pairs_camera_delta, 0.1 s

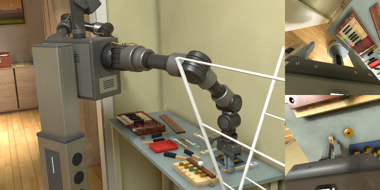R 364 310 1541, 5 98 22, -40 -18 90, 11. L -200 -127 2321, 5 97 22, 78 10 -62, 110. Base. Camera 677, -5 -97 -22

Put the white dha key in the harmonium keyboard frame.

R: position x=-2 y=-19 z=+3 rotation rx=+0.4 ry=-1.4 rz=-0.6 grip=-11 | L: position x=+0 y=+0 z=+0 | base forward=+0 left=+0 turn_left=+0.0
